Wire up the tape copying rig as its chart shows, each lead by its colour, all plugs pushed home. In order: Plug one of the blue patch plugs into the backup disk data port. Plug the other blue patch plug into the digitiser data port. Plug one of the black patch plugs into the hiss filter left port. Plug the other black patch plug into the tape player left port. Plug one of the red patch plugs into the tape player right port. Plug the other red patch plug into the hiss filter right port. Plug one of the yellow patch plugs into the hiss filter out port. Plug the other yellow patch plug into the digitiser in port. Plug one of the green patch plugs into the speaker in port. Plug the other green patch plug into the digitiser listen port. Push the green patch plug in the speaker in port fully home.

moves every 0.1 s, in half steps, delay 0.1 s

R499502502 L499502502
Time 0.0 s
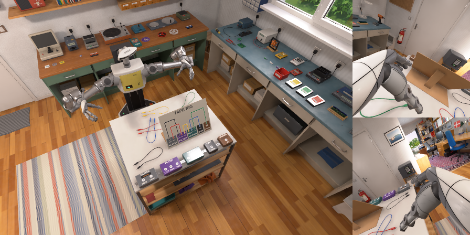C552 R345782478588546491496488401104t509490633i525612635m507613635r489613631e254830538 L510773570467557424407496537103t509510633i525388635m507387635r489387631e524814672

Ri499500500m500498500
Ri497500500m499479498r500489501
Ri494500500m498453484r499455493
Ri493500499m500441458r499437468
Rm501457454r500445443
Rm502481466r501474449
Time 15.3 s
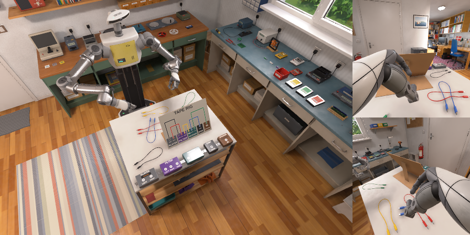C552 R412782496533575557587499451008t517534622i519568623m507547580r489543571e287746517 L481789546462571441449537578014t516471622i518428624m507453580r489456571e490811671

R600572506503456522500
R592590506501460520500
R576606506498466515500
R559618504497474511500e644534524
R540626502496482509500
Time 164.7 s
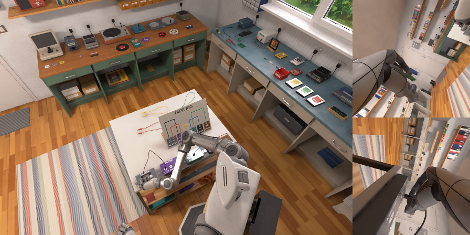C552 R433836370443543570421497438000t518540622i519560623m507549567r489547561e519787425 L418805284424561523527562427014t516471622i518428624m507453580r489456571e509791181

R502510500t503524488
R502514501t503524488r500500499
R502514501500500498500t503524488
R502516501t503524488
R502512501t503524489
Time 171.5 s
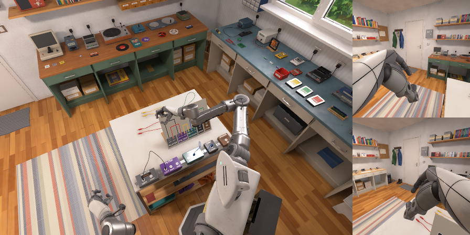C552 R466750435435570472432462563015t516529623i518572623m507547580r489544571e600742460 L403750320490571570589538475014t516471622i518428624m507453580r489456571e452751196

Re474588496
Re471596493
Re462600487
Re454602483
Re447600476
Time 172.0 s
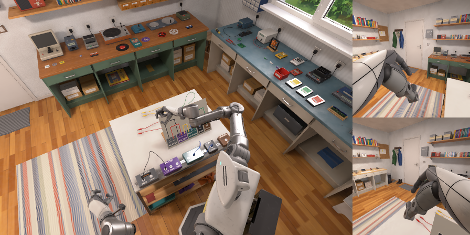C552 R466750435435570471432462563015t516529623i518572623m507547580r489544571e595761458 L403750321490571570589538475014t516471622i518428624m507453580r489456571e452751196

Re453576479
hold
hold
hold
hold
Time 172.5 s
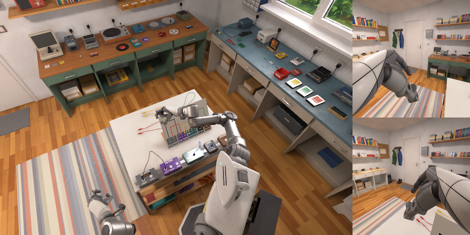C552 R466750435435570472432462563015t516529623i518572623m507547580r489544571e587775454 L403750320490571570589538475014t516471622i518428624m507453580r489456571e452752196

B501503497
B502508493
B502512489
B503517485
B505521481
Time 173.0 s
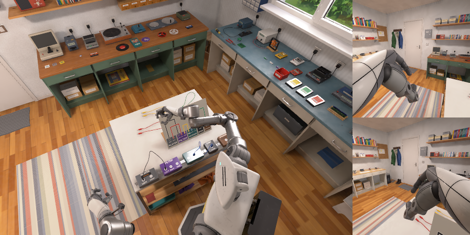C552 R467750435434570473433462564015t516529623i518572623m507547580r489544571e588775452 L401750322491571570589538474014t516471622i518428624m507453580r489456571e448752196

B506526476
B507530472
B508534468
B509538465
R501498498 B510542462
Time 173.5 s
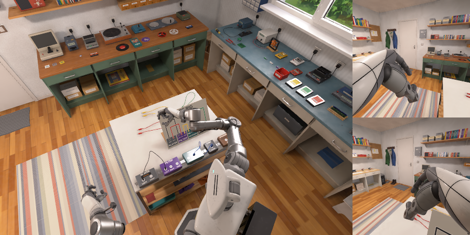C552 R469750433432570479439462570015t516529623i518572623m507547580r489544571e592775439 L394750326497571571586538466014t516471622i518428624m507453580r489456571e429752197

B511546458
B512549454
B513553451
B514556448
B515559445
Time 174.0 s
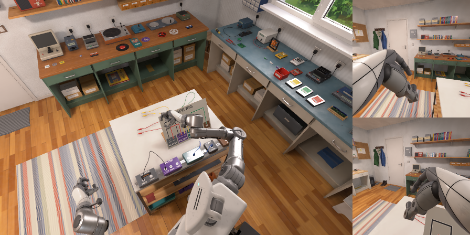C552 R473750428429570491452462579015t516529623i518572623m507547580r489544571e595775410 L380750336510571570579538451014t516471622i518428624m507453580r489456571e388752204

B516562443
B516564441
B517566438
B518569436
B519572434
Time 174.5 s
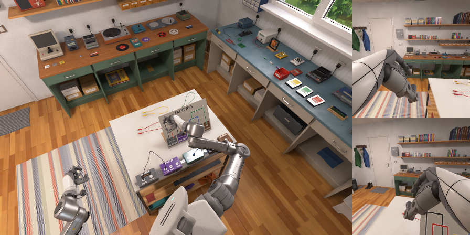C552 R476750422429570504468462587015t516529623i518572623m507547580r489544571e593775385 L368750349523571567568538437014t516471622i518428624m507453580r489456571e355752217

B519572433
B520573431
B520575430
B520576429
B520576429
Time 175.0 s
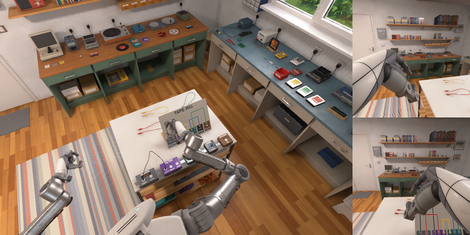C552 R479750414433570523492462592015t516529623i518572623m507547580r489544571e580775342 L355750373540571559549538421014t516471622i518428624m507453580r489456571e303752252

B521577429
B521577429
B521576429
B520576429
B520575431
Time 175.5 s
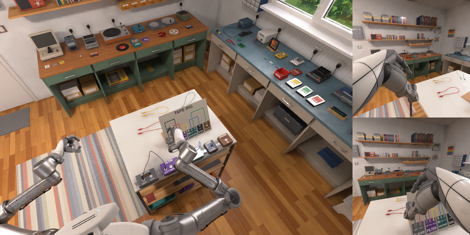C552 R479750405441570540516462591015t516529623i518572623m507547580r489544571e559775310 L349750397554571546527538411014t516471622i518428624m507453580r489456571e268752293

B520574431
B519573432
B518571434
B518569436
B518567437
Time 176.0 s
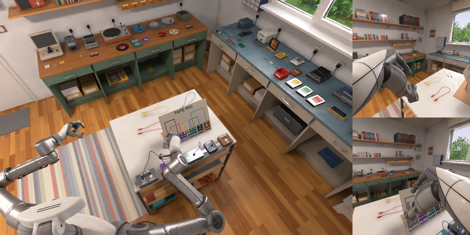C552 R478750396452570553538462584015t516529623i518572623m507547580r489544571e532775286 L349750421563571532505538407014t516471622i518428624m507453580r489456571e245752340

B517565440
B516562442
B516561444
B515558447
B514554451
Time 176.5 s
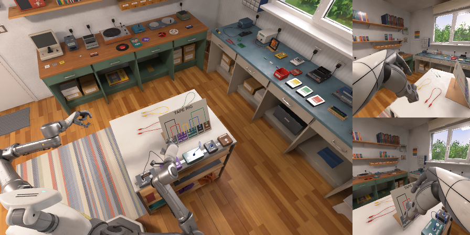C552 R476749386464570562555462574015t516529623i518572623m507547580r489544571e505775273 L356748437568571519485539409014t516471622i518428624m507453580r489456571e235752382

B513551454
B511547457
B509542460
B508538464
B508534468
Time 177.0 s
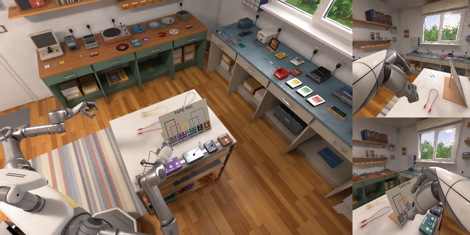C552 R472749385474570566565462566015t516529623i518572623m507547580r489544571e487775267 L360749453570571508472538412014t516471622i518428624m507453580r489456571e234752409

B508531471
B507527474
B505522480
B504518484
B502513488
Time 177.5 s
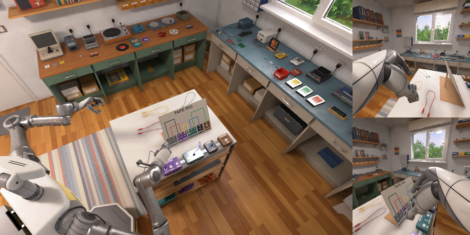C552 R470749384481570568571462559015t516529623i518572623m507547580r489544571e474775264 L366749462571571501463538415014t516471622i518428624m507453580r489456571e232751428

B501508492
B501504497
hold
hold
hold
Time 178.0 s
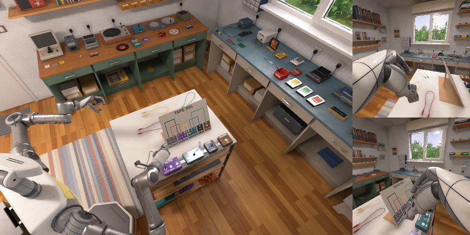C552 R470750383482570569573462557015t516529623i518572623m507547580r489544571e470775264 L367749464571571499461538416014t516471622i518428624m507453580r489456571e233751434

hold
hold
R496500501 L494502500
B500503497
B501510492
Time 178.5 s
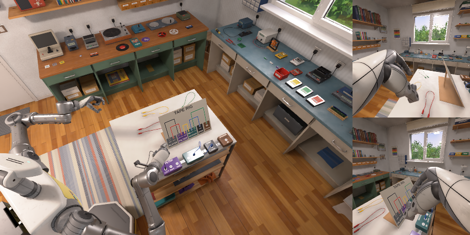C552 R469749383482570569573462557015t516529623i518572623m507547580r489544571e470775264 L367749464571571499461538416014t516471622i518428624m507453580r489456571e233751434

B503519485
L489504507 B504527478
B506535471
B507543464
B508550458
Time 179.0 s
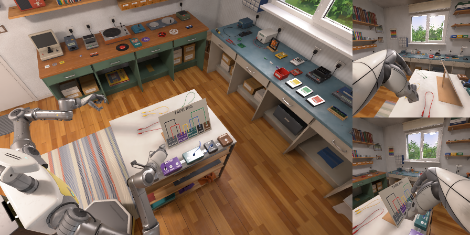C552 R467749381487570570576462553015t516529623i518572623m507547580r489544571e460775263 L369749469571571495456538418014t516471622i518428624m507453580r489456571e233751447

B509555453
B511561449
B512566446
B512572445
B513573441
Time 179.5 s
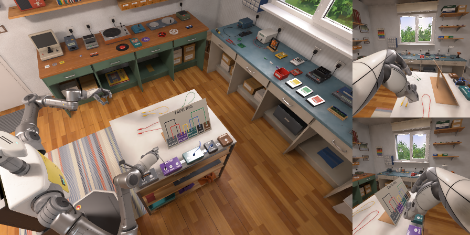C552 R456748377499570572584461539015t516529623i518572623m507547580r489544571e431775263 L375748480569570483443539427014t516471622i518428624m507453580r489456571e242751484

B515575437
B515573437
B513571438
B512569441
B512566444
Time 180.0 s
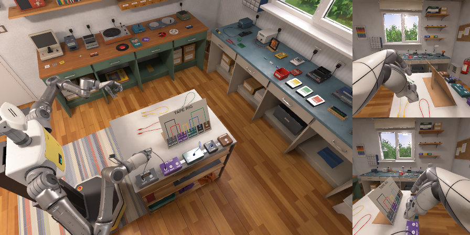C552 R446749378516570569591462517015t516529623i518572623m507547580r489544571e387775270 L392749497563571467427538443014t516471622i518428624m507453580r489456571e266752536

B512564447
B510559451
B509554455
B508547460
B507539466
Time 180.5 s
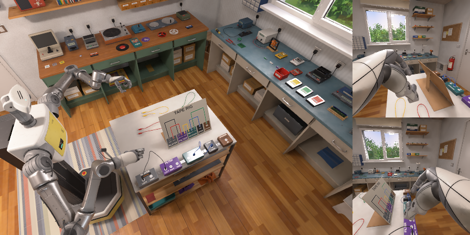C552 R439749380527571566593462502015t516529623i518572623m507547580r489544571e365776281 L405750507556570456419537456014t516471622i518428624m507453580r489456571e283752561

B505532473
B503524480
B502516487
hold
hold
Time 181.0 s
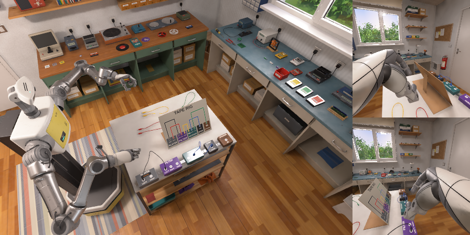C552 R434749381533570563592462494015t516529623i518572623m507547580r489544571e352775289 L413749510552570452415538464014t516471622i518428624m507453580r489456571e297752576

hold
hold
hold
hold
L501520496499510502500
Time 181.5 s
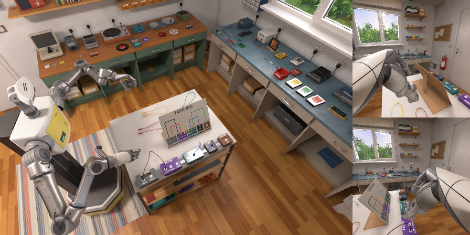C552 R435749380533570563592462494015t516529623i518572623m507547580r489544571e352775289 L413749509552571452415538464014t516471622i518428624m507453580r489456571e297752576

L507540486500522508500
L513564478501536512500
L516578473502544516500
L517584471500548518500
L520582472502550518500
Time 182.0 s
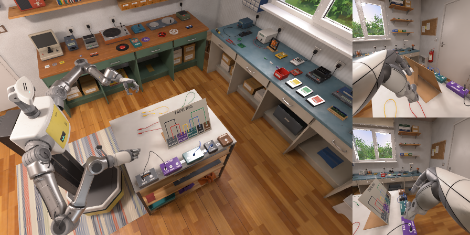C552 R434749380533570563592462494015t516529623i518572623m507547580r489544571e352775289 L415761505534575442406530484014t516471622i518428624m507453580r489456571e299749576

L520580472506550515500
L519578468508550515500
L518576465510550516500
L517574463510550516500
L517576463512550514500
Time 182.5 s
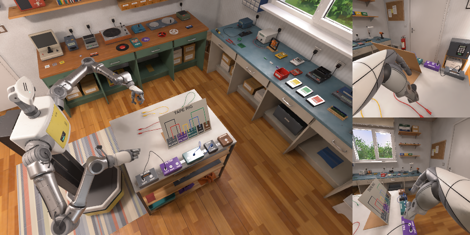C552 R435749380533570563592462494015t516529623i518572623m507547580r489544571e352775289 L419784496491580440406514532014t516471622i518428624m507453580r489456571e322749570

L517576463515550511500
L519576460516550508500
L517580461516550508500
L515586459518550508500
L515588461520550505500
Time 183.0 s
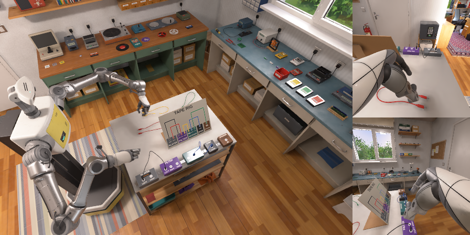C552 R435749380533570563592462494015t516529623i518572623m507547580r489544571e352775289 L423805487460583461430500571014t516471622i518428624m507453580r489456571e346761552

L516596459519550503500
L515602461519548501500
L510604467518540500500e567522399
L506594474516532496500
L504568484509522496500
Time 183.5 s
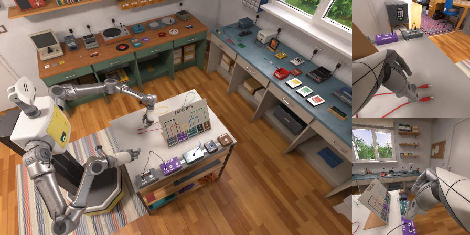C552 R435749380533570563592462494015t516529623i518572623m507547580r489544571e352775289 L426828479448585491462487591014t516471622i518428624m507453580r489456571e362768532

L500542494505512497500
L498520499
L498508500
hold
hold
